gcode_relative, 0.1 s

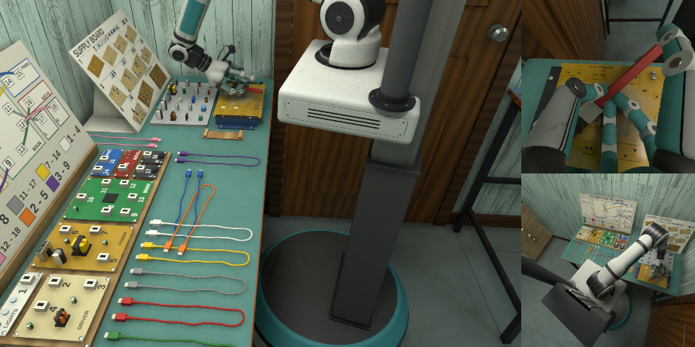R 427 -264 840, -72 -34 -60, 26 67 -69, 8, tips 0 -15 146, 89 -29 145, 10 8 145, -3 8 144, -89 -29 145. Base. Camera -31 914 1461, 24 -74 -62, -95 -32 1

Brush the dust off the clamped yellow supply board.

G91 G1 X-0.8 Y1.7 Z0.1 A0.0 B0.0 C0.0 S16.0
